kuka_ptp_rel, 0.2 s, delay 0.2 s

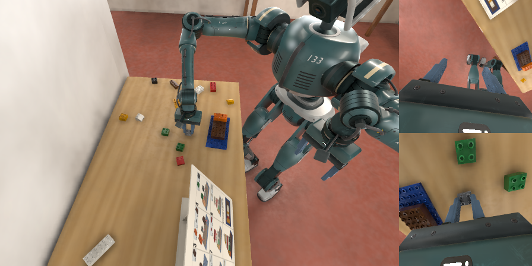R joints 96 33 -122 94 93 -60 12, 477 -168 28, 1 0 -100, 74 -68 1, 25. L joints 104 69 -75 118 108 -111 53, 357 298 304, 1 -1 -100, -1 -100 1, 82. Torso joints 326. Base. Camera 782 373 815, -34 -51 -79, -84 54 2

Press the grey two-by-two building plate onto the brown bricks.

R: PTP_REL {A1 2.16, A2 0.49, A3 0.47, A4 7.99, A5 -1.90, A6 -1.00, A7 7.53}
R: GRIP(0.6)
